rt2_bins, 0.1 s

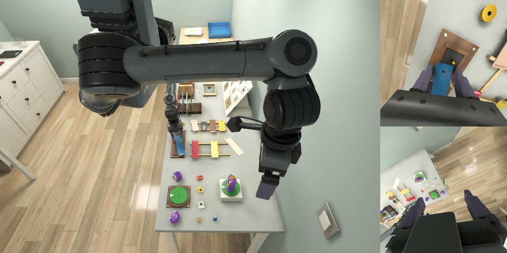R 541 -374 659, 0 0 -100, 0 -100 0, 94. L 71 201 33, 7 1 -100, 87 48 7, 50. Base. Camera 468 -675 1109, -23 66 -72, 96 28 -5

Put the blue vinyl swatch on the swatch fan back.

0 128 128 128 128 128 128 0 127 128 126 128 128 128 118 128 128 128
